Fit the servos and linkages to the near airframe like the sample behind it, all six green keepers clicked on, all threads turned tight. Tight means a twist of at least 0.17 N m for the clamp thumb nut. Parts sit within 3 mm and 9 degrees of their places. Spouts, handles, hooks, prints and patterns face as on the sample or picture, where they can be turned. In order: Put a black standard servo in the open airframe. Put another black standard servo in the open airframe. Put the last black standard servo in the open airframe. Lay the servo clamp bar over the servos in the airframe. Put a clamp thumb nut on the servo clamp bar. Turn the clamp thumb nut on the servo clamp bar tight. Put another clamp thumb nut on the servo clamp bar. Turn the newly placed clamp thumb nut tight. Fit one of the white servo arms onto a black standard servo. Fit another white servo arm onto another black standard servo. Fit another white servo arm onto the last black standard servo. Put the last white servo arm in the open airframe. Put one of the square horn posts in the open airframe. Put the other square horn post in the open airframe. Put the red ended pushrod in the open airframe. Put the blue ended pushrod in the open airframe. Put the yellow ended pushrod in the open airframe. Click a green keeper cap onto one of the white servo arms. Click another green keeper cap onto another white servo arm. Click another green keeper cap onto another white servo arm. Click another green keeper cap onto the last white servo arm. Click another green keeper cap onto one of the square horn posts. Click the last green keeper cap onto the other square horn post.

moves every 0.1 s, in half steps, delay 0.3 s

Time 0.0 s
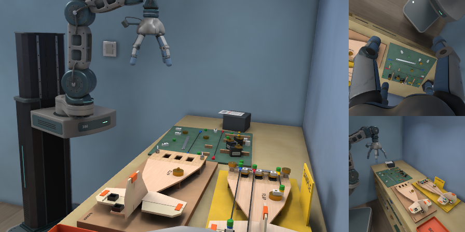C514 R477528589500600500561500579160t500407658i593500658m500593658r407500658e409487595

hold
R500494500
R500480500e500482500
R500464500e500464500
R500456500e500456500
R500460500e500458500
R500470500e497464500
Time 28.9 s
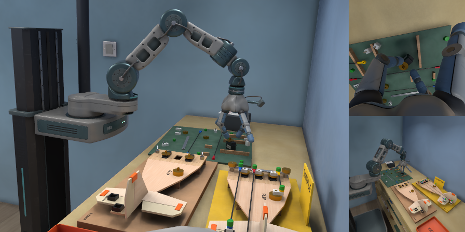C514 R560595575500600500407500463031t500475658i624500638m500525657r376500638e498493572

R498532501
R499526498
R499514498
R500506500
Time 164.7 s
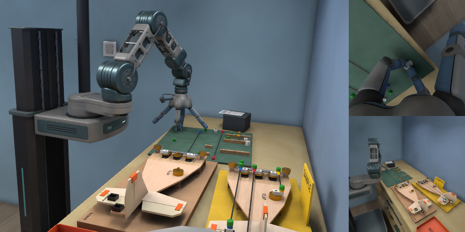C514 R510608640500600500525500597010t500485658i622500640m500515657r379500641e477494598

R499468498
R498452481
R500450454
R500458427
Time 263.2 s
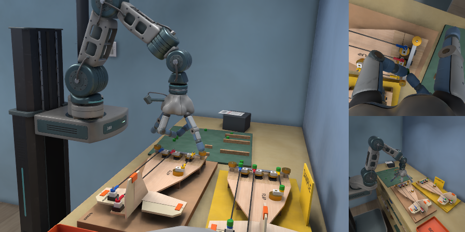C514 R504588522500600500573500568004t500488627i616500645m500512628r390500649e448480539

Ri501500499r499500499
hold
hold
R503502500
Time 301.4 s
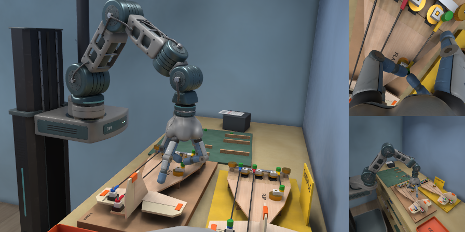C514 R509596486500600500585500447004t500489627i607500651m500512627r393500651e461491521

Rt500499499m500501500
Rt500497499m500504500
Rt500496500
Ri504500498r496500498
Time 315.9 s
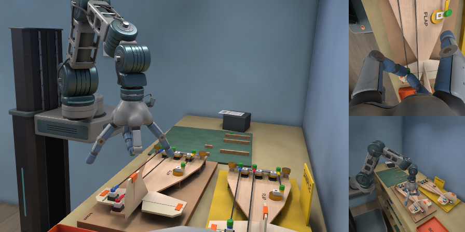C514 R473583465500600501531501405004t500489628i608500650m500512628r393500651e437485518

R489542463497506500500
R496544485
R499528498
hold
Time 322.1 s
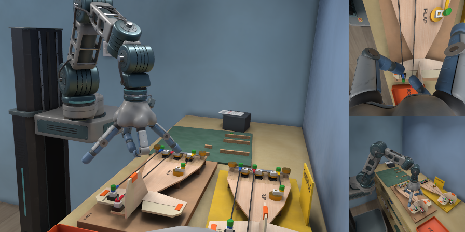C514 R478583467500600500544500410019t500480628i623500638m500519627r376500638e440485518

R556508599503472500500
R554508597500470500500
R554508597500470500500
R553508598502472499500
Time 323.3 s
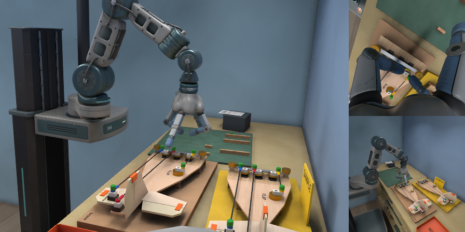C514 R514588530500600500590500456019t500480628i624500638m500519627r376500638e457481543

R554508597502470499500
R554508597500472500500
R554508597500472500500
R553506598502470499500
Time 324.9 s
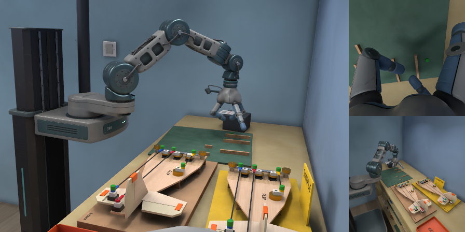C514 R562595615500600500591500541019t500480628i624500638m500519627r376500638e501502588

R507546512
R502528503
R500510500
R500500500502500499500
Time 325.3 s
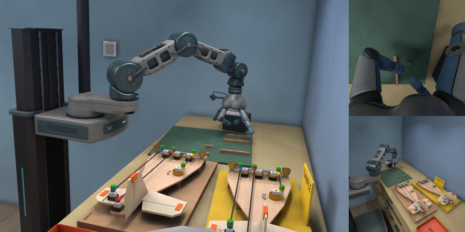C514 R569605627499600499584501554019t500480628i624500638m500519627r376500638e508513598

hold
hold
R500510500
R501522502
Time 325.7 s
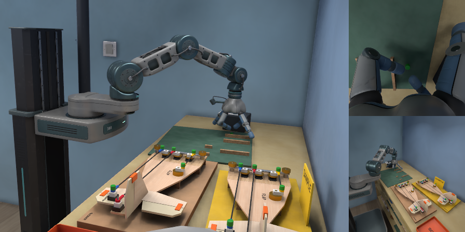C514 R569609628500600500584500554019t500480628i624500638m500519627r376500638e509515599

R501526502
R500524500
R500514500
Rr499500499
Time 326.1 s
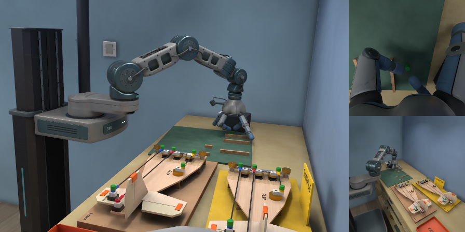C514 R569611628500600500584500554019t500480628i624500638m500519627r376500638e510516599

Rr499500499
Rt500505500m500495501r501500501
hold
Rt500505500m500495500
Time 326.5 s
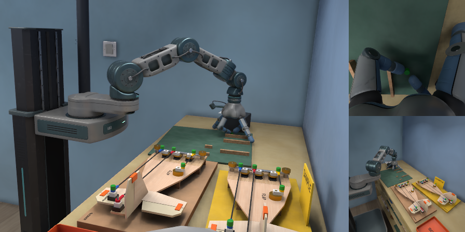C514 R569614628501600500584500554019t500480628i624500638m500519627r375500637e510518600

Rt500505500m500495500
Rt500505500m500495500
Rt500505500m500495500
Rt500500499m500499499
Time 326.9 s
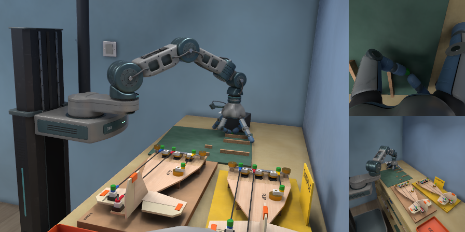C514 R569614628501600499584500554010t500485628i624500638m500515628r375500637e510518600

Rt500501498i498500502m500498497r504500503
Ri496500504r506500506
Rt500502499i495500505m500497498
Ri493500505
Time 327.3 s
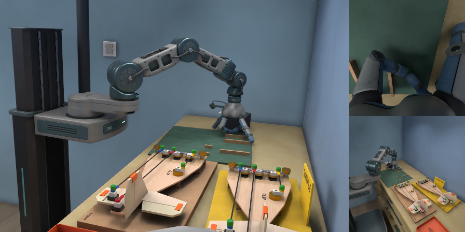C514 R569614628501600500584500554004t500489628i624500638m500512628r375500637e510517600

Ri493500505r507500506
Ri493500505r508500506
R498500501
R499478498
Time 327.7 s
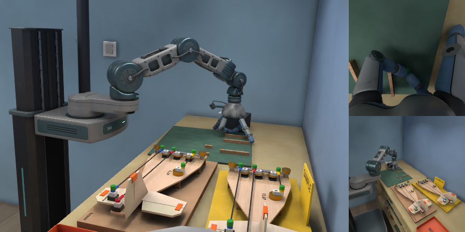C514 R569614628501600499584500554004t500489628i619500642m500512627r376500638e510517600

R495456494501502502500i494500504
R486436475501510502500i494500504r506500504
R476432453501520502500i494500504r505500504
R466440430500526500500
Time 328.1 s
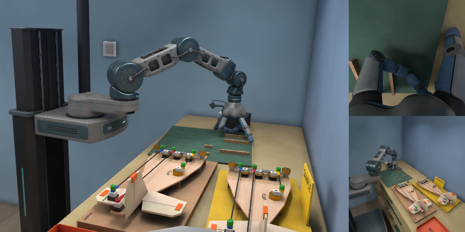C514 R569612628500600499584500554003t500489628i614500646m500512628r381500642e510516600

R460456415500528500500
R454468407501530502500r505500503
R452476401501532502500r505500504
R450484399498532501500e452466431
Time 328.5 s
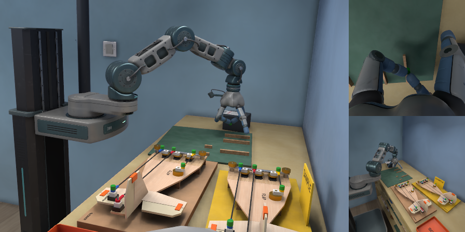C514 R564599618501600500590499543003t500489628i608500650m500512628r387500647e503505592

R450488399498532501500
R450490399500532503500
R452490401501530502500r499500499
R450490399501530502500
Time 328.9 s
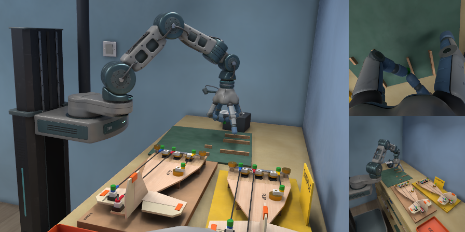C514 R554593598501600500598499521003t500489628i607500651m500512628r391500650e493495577

R449488398498532501500
R450490399498532501500r501500500
R452490401500532500500
R450490399501530502500
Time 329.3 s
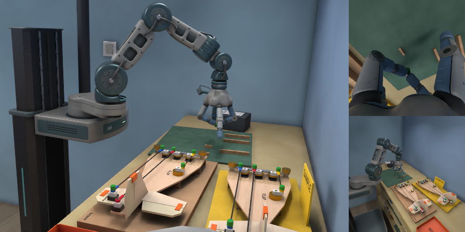C514 R543591576501600501600499497003t500489628i607500651m500512628r392500650e482489563

R450490399500530503500
R452490401498532501500
R452490401498532501500
R450490399500532500500
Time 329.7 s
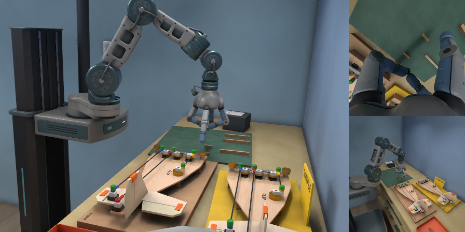C514 R532589554501600501596499474003t500489628i607500651m500512628r393500650e471484552

R450490399500530500500
R450490399498530501500e461500459
R450490399498532501500
R450490399500532500500
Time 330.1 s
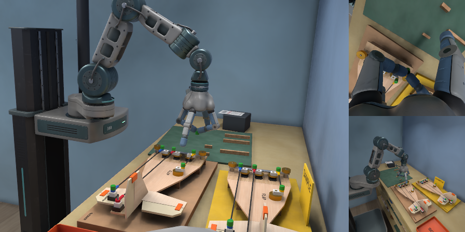C514 R521587532501600500587500451003t500489628i607500651m500512628r393500650e461482544

R453490400500532500500
R450490399498532501500
R450490399498532501500
R450490399500530500500
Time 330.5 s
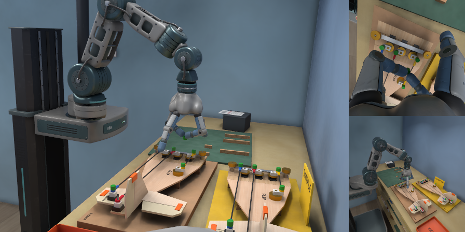C514 R510584510500600500574500432003t500489628i607500651m500512628r393500650e453482535

R450492399500530500500
R450492399498532501500
R452490401498532501500
R452490401500532500500
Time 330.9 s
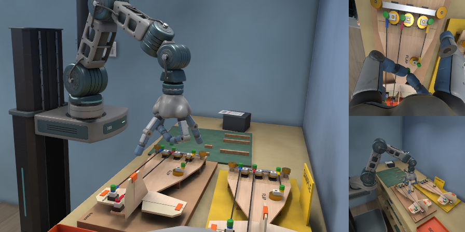C514 R499582489500600500556500417003t500489628i607500651m500512628r393500650e448483527

R450490399499532498500
R450492399497530500500
R452496401498530501500e487536444
R453506403500530500500
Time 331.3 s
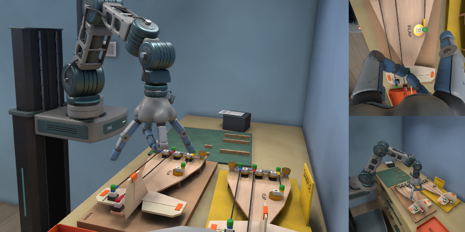C514 R488580467500600501534501406003t500489628i607500651m500512628r393500650e446486518

R454516407500530500500
R464530424498526501500
R476544445497520500500
R487550470497512500500
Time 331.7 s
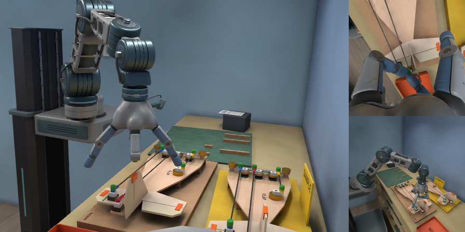C514 R477579445500600501512501401003t500489628i607500651m500512628r393500650e443494505

R494548489
R502530499
hold
hold
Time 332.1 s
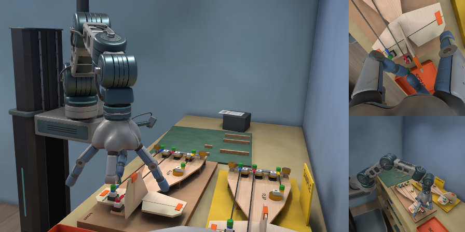C514 R470588433500600501496501400003t500489628i607500651m500512628r393500650e443503496

hold
R500504500
R500510500
R500512500
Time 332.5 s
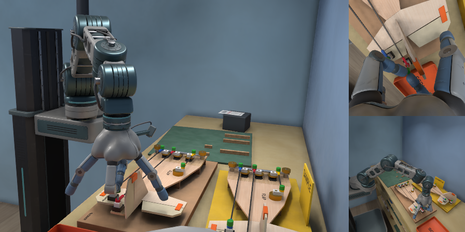C514 R471592433500600500496500400003t500489628i607500651m500512628r393500650e443504495

R501512502
R501514502
R500512500
R500508500
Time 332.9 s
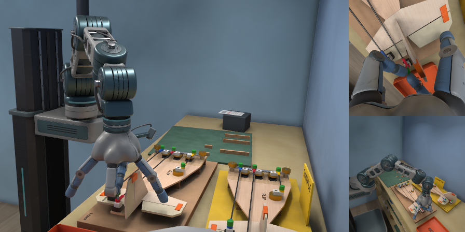C514 R471594433500600500496500400003t500489628i607500651m500512628r393500650e443504495

hold
hold
hold
Rt500501499m500498498
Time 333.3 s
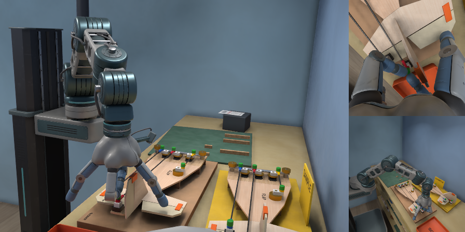C514 R471596433500600500496500400003t500489628i607500651m500512628r393500650e444505494

Rt500499500m500499500
Rt500498500m500502500
Rt500495500m500505500
Rt500496500
Ri508500494m500503500r492500495
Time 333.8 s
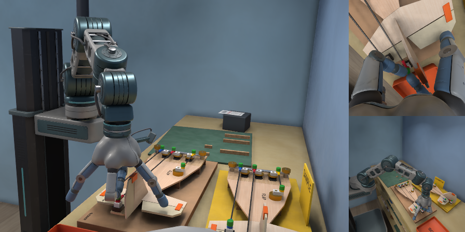C514 R471596433500600500496500400004t500488628i607500651m500511628r393500650e444505495

Ri512500491r489500493
Ri514500490r488500492
R500496500i510500492r490500492
R503490500i506500495
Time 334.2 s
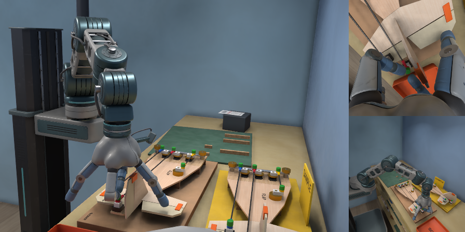C514 R471596433500600500496500400012t500484628i610500649m500516628r389500648e444505494

R503490500t500505500i504500497m500495500r495500496
hold
Rt500505500m500495500
Rt500505500m500495500
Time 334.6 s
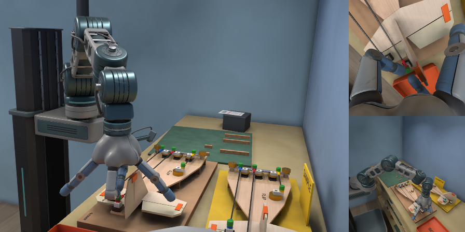C514 R471595433500600500496500400012t500484628i622500640m500516628r378500640e444505495

Rt500505500m500495500
Rt500501499m500499499
R500502500t500502498i499500501m500497497r501500501
R500510500i496500503m500497497r503500503
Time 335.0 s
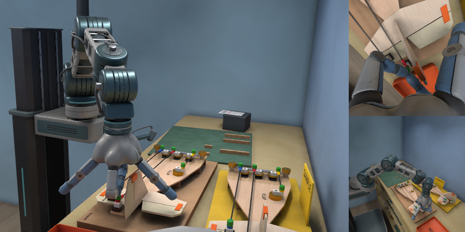C514 R471594433500600500496500400000t500491628i624500638m500510628r376500638e444505495

R500516500t500503499i495500504m500496498r504500504
R500516500t500501499i495500505m500498499r505500504
R500516500t500502500i494500505m500497499
R500520500t500502499i493500505m500496498r504500503
